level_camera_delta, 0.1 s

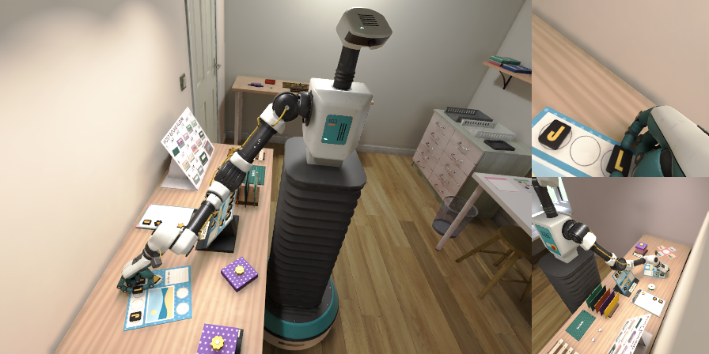R -354 878 513, 6 97 -25, -97 0 -24, 16, tips 17 25 107, 18 68 108, 6 45 63, -10 43 56, -22 42 51. Base. Camera 888, 5 59 81, 100 -9 0

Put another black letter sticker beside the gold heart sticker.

R501510499500501500485t499504498i501493497m500500501r500500500l500500500 B500500500
